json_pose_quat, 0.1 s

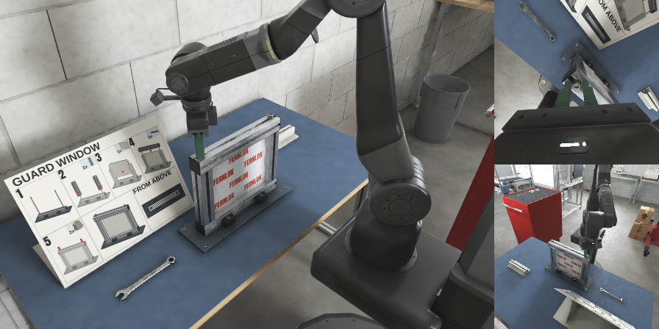R 485 184 1047, 0 0 -100, 78 -63 0, 22. Base. Camera -149 688 1608, 55 -58 -60, -72 -69 1
{"arm": {"position": [0.485, 0.184, 1.047], "rotation": [0.000, 0.903, 0.429, -0.001], "gripper": 0.022}, "base": [0.000, 0.000, 0.000]}

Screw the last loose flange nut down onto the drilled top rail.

{"arm": {"position": [0.484, 0.185, 1.046], "rotation": [0.000, 0.880, 0.476, -0.001]}}
